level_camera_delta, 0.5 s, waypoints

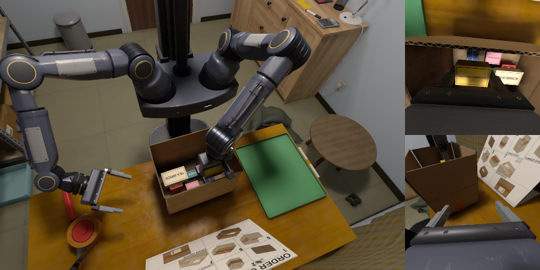R -223 763 221, 90 42 -7, -7 0 -100, 108. L 89 766 322, 0 100 0, -93 0 -37, 74. Base. Camera 918, 6 85 52, 100 -7 0

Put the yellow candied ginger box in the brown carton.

R500500500 L501585500500500500498 B500500500
